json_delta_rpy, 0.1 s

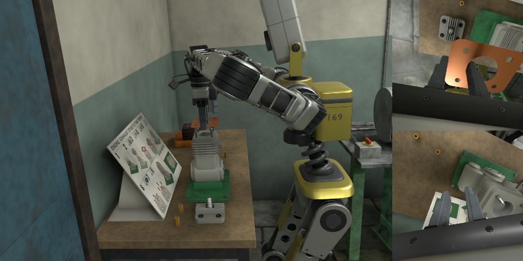R 332 -171 271, 0 0 -100, -56 83 0, 25. L 340 140 305, 0 1 -100, -1 -100 -1, 31. Base. Camera 234 1195 616, 12 -95 -30, -99 -10 -8

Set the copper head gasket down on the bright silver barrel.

{"right": {"position": {"x": -1.5, "y": -7.3, "z": -9.4}, "rotation": {"roll": 0.1, "pitch": 0.1, "yaw": 9.6}}, "left": {"position": {"x": 3.9, "y": -24.3, "z": -3.1}, "grip": 0.23}}
